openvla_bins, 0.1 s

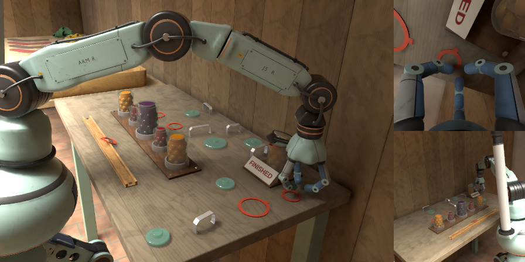R 262 144 830, -2 91 41, 91 -16 39, 22, tips 0 -19 132, 16 9 133, -17 9 133. Base. Camera 491, 2 -91 -42

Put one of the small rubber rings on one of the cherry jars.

128 131 129 129 128 127 40 128 128 128 128 128 128 128 128 128 128 128 128
